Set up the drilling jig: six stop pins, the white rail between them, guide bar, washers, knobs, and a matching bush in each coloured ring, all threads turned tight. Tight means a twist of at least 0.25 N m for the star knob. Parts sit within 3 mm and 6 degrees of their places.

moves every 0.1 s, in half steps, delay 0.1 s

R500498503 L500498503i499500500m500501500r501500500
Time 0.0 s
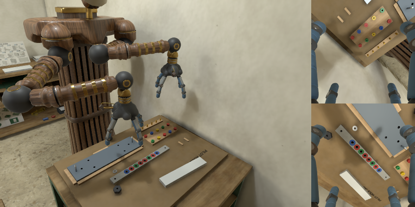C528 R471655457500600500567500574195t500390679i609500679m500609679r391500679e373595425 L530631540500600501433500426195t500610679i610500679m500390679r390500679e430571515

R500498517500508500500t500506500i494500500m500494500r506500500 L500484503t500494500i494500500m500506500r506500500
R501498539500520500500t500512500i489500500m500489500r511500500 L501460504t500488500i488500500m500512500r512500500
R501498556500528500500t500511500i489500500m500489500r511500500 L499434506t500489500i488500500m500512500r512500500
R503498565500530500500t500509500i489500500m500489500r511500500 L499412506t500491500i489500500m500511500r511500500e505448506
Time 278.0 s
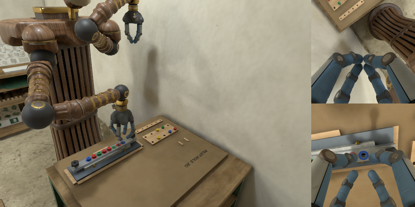C528 R463685493499600500598501480040t500470679i530500679m500530679r470500679e395604412 L468565586500600501444500417010t500514679i514500678m500485679r486500678e418541509

R575498576500520497500e593518556
R577498575500520497500e588514560
R578498577502520499500e584514565
R578500577502520499500e582508569
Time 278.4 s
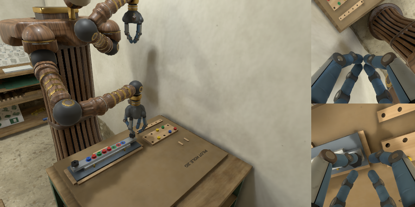C528 R483685512499600500593501463040t500470679i530500679m500530679r470500679e422609428 L467564586500600501444501417010t500514679i514500678m500485679r486500678e417541509

R580500575500520497500
R580498575499520496500
R579498574500520497500e569502578
R577498575499518498500
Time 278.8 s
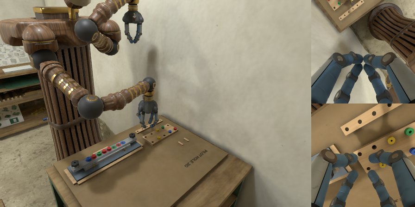C528 R499685526499600500587501450040t500470679i530500679m500530679r470500679e435610441 L467564586500600501444500417010t500514679i514500678m500485679r486500678e417541509

R579498574500518497500
R579502574500520497500e552502585
R571520567500520497500e546504583
R561546557499520496500e533516575
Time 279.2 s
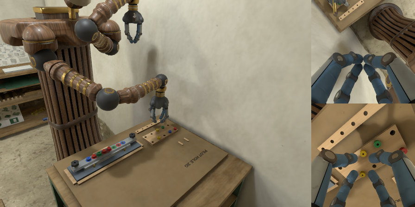C528 R518687545498600500577501436040t500470679i530500679m500530679r470500679e452610466 L467565587500600501444500417010t500514679i514500678m500485679r486500678e417541509

R542562537499518496500
R518562514500512497500
R503546500502508496500
hold
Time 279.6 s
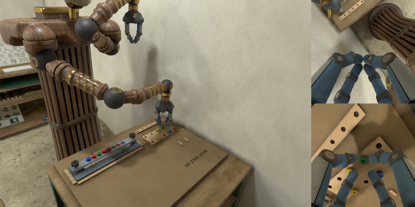C528 R524700550499600500570501428040t500470679i530500679m500530679r470500679e454617475 L468565587500600500444500417010t500514679i514500678m500485679r486500678e417541509

R498502497
hold
hold
hold
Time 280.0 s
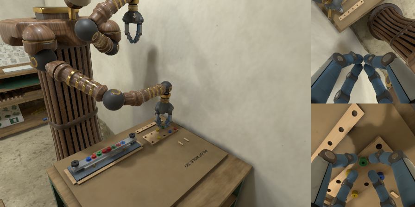C528 R524700550500600500570500428040t500470679i530500679m500530679r470500679e453617474 L467565587500600501444500417010t500514679i514500678m500485679r486500678e417541509

hold
R499498498
hold
hold
hold
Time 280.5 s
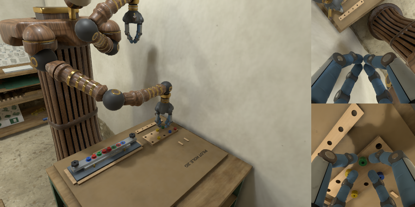C528 R524700549500600500570500428040t500470679i530500679m500530679r470500679e453617474 L467565587500600501444500417010t500514679i514500678m500485679r486500678e417541509

R497508500t500505500i495500500m500494499r504500500
R498516497
R498518497t500505500i495500500m500494500r504500500
R497516500t500505500i495500500m500495500r505500500
R498514501t500505500i495500500m500496500e502500506
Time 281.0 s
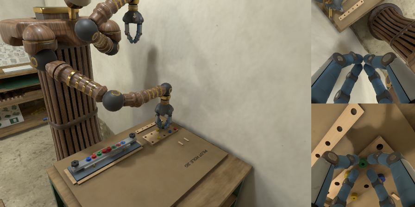C528 R524703549500600500570500428030t500475679i526500679m500525679r473500679e453619474 L467565587500600500444500417010t500514679i514500678m500485679r486500678e417541509

R498508501t500505500i495500500m500495500r505500500
Rt500505500i495500500m500495500r505500500
Rt500505500i495500500m500495500r505500500
R497502500498500501500t500499500i494500500m500497500r505500500
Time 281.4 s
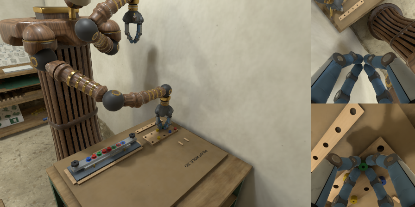C528 R524705549500600500570500428019t500481679i521500679m500520679r479500679e453619474 L467565587500600500444500417010t500514679i514500678m500485679r486500678e417541509

Rt500499499i499500499m500499499r505500500
Rt500504498i496500498m500496498r503500499
Rt500509496i491500495m501491495r508500495
Rt500512495i484500492m501485492r512500492
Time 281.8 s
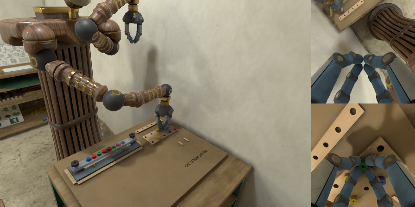C528 R524705549500600500570500428019t500481679i520500680m500519679r482500680e453619475 L467565587500600500444500417010t500514679i514500678m500485679r486500678e417541509

R497500500t500512494i482500490m501483491r514500491
R497486500i483499491r513500492
R497468500r513500493
R497448500500496500500r513501493
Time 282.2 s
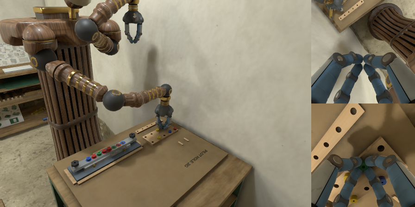C528 R524704549500600500570500428016t500482679i519501679m499518679r483499678e453618474 L467565587500600500444500417010t500514679i514500678m500485679r486500678e417541509

R496436498500490500500
R483426487500484500500e500460470
R467422472500482500500e491458450
R446438453500480500500e475472432
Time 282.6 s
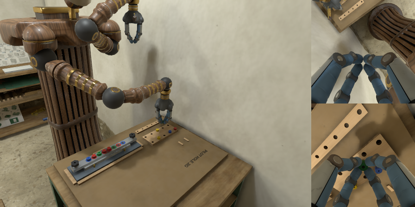C528 R523691548500600500575500434016t500482679i519501679m499518679r483499678e454612470 L467565587500600500444500417010t500514679i514500678m500485679r486500678e417541509

R431462439498480501500e459488421
R423482432500480503500e451498419
R422492431500480503500e445498418
R422496431500480503500e441502422
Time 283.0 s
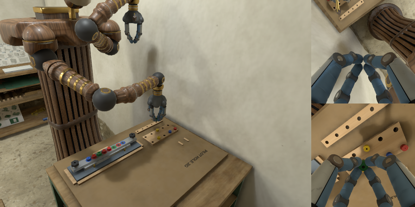C528 R509681535501600500584499446016t500482679i519501679m499518679r483499678e445608453 L467564587500600500444500417010t500514679i514500678m500485679r486500678e417541509

R422498431500480503500i483498491m503484492e436504426
R422500433500480503500e433500428
R422502433500480503500e429498430
R422500431500480503500e424498434
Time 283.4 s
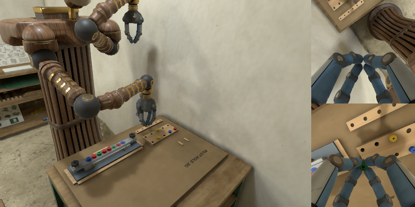C528 R490681518501600500592499461016t500482679i519500679m499518679r483500678e427608432 L467564586500600500444500417010t500514679i514500678m500485679r486500678e417541509

R422500431500480503500e421492436
R423500432500480503500e420488442
R422500433500480503500e416488445
R423500432498480501500
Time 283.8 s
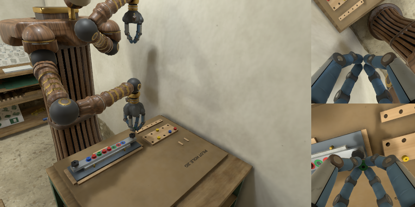C528 R475681504501600500597499474016t500482679i519500679m499518679r483500678e413606421 L467564586500600500444500417010t500514679i514500678m500485679r486500678e417541509

R423500432498480501500
R424502434500480503500e402484458
R428504439500482503500e408480466
R444512454500486503500
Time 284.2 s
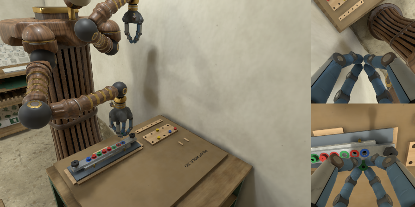C528 R456681487501600500600499492016t500482679i519500679m499518679r483500678e385602408 L467564586500600501444500417010t500514679i514500678m500485679r486500678e417541509

R464518472500488503500
R483512487498494501500
hold
hold
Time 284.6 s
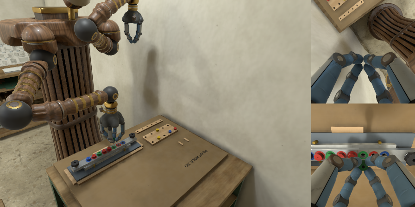C528 R449684480500600500600500499016t500482679i519500679m499518679r483500678e378602406 L467564586500600501444500417010t500514679i514500678m500485679r486500678e418541509

R500498503t500511495i483497491m504484491r513502493
hold
hold
hold
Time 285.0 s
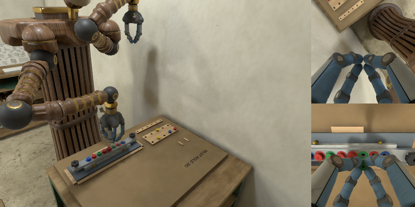C528 R449684480500600500600500498016t500482679i519500679m500518679r483500678e378602406 L467564586500600501444500417010t500514679i514500678m500485679r486500678e417541509

R501498504
hold
Ri482499490m502484491r512500494
hold
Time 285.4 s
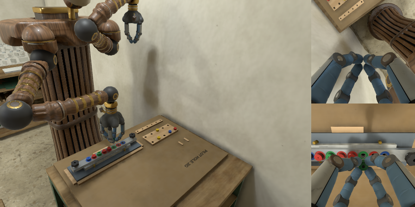C528 R449684481500600500600500498016t500482680i519499680m501518679r483500678e379602406 L467564586500600501444500417010t500514679i514500678m500485679r486500678e417541509

hold
R500504500505500504500
R502510499509500506500
R502516499508500504500
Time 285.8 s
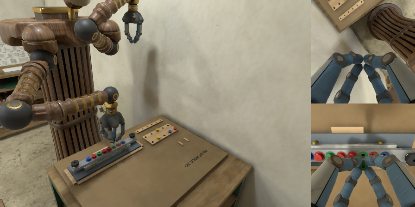C528 R449685480499600501600501498016t500482680i519499680m501518679r483500678e378603406 L467564586500600501444500417010t500514679i514500678m500485679r486500678e417541509

R500520500
R500522503
R500520503
R498516504i482500490m501484491
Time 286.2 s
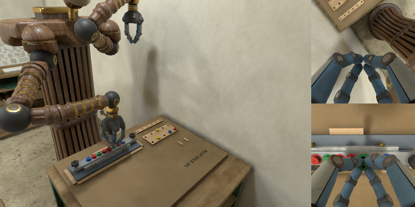C528 R449690480497600505600503498016t500482680i519499680m501518679r483500678e376607407 L467564586500600501444500417010t500514679i514500678m500485679r486500678e417541509

R500512503
R500516503e501504502
R500522503
R500514503
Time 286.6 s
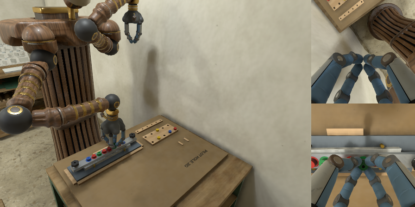C528 R449693480497600505600503498016t500482680i519500679m500518679r483500678e376608407 L467564586500600501444500417010t500514679i514500678m500485679r486500678e417541509

hold
hold
hold
hold
Rt500506497i491500495m501492496r506500497
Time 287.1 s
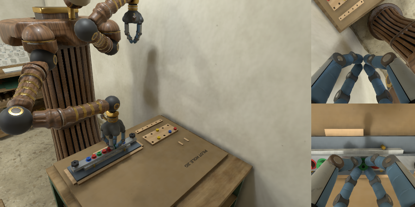C528 R449695480497600505600503498016t500482680i519500679m500518679r483500678e376609407 L467564586500600501444500417010t500514679i514500678m500485679r486500678e417541509

Rt500499500i499500500m500499500r501500500
Ri501500500m500501500r499500500
Rt500499500i502500500m500501500r499500500
Rt500499499i502500499m500502499r498500499
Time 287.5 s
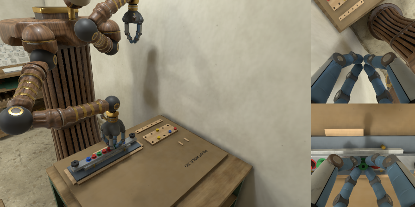C528 R449695480497600505600503498019t500480680i521500680m499519680r481499679e376609407 L467564586500600501444500417010t500514679i514500678m500485679r486500678e417541509

Rt500498499i502500499m500503499r497500499
Rt500491499i507500499m500509499r492500499
Rt500490500i509500500m500510500r490501501
Ri507500500
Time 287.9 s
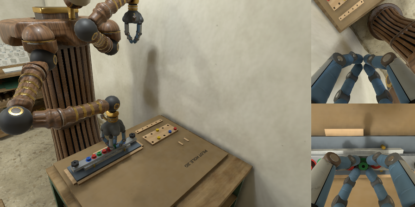C528 R449695480497600505600503498030t500475679i525500679m499524678r477499678e376609407 L467564586500600501444500417010t500514679i514500678m500485679r486500678e417541509

Rt500497500
Rr498500500
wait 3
R500490503
R500474503
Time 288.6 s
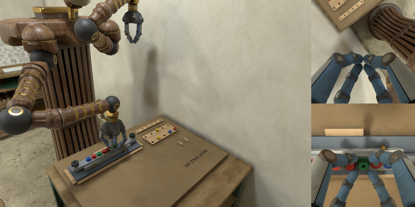C528 R449695480497600505600503498041t500470679i530500679m499530679r470500679e376609407 L467564586500600501444500417010t500514679i514500678m500485679r486500678e417541509

R505462506500502500500
R512458513500504500500
R536464528498508501500
R563478548498514501500e583500521
